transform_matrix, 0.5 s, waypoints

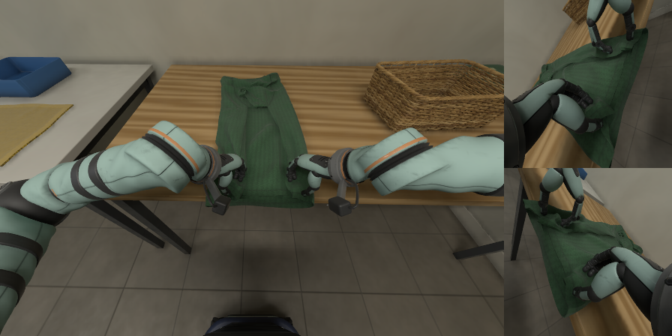R 493 -110 24, 0 11 -99, 85 52 6, 32, tips 13 17 104, 18 61 105, 4 61 105. L 494 43 24, 0 0 -100, -85 53 0, 31, tips 13 -17 104, 18 -61 105, 4 -61 105. Base. Head 0 30. Camera 274 -1 362, 62 0 -78, 0 -100 0
right matrix: -0.524 0.851 0.002 0.493 0.846 0.521 0.112 -0.110 0.094 0.061 -0.994 0.024; gripper: 0.032; thumb: 0.013 0.017 0.104; index: 0.018 0.061 0.105; middle: 0.004 0.061 0.105
left matrix: -0.530 -0.848 -0.002 0.494 -0.848 0.530 0.004 0.043 -0.002 0.003 -1.000 0.024; gripper: 0.031; thumb: 0.013 -0.017 0.104; index: 0.018 -0.061 0.105; middle: 0.004 -0.061 0.105
base: 0.000 0.000 0.000
head: -0.001 0.523

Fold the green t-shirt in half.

right matrix: -0.524 0.852 0.002 0.493 0.847 0.521 0.104 -0.110 0.088 0.056 -0.995 0.031; gripper: 0.031; middle: 0.004 0.062 0.105
left matrix: -0.530 -0.848 -0.001 0.494 -0.848 0.530 0.004 0.043 -0.002 0.003 -1.000 0.031; gripper: 0.030; middle: 0.004 -0.060 0.105
head: -0.001 0.525
